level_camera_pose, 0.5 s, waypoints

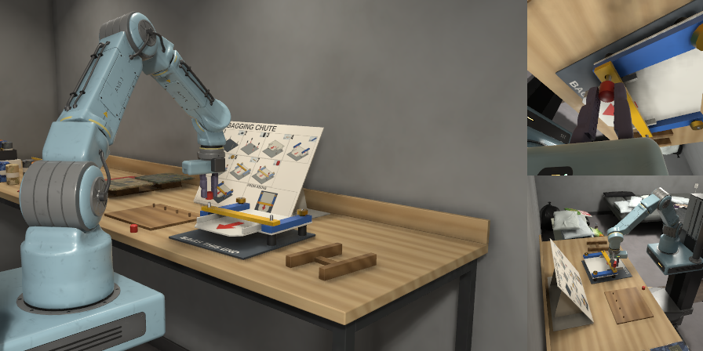R -134 273 1417, 0 100 0, 82 0 57, 19. Base. Camera 379, 0 16 99, 100 -1 0
R467568604500600500582500557019 B500500500

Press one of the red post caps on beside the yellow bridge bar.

R467574604500600500582500558000
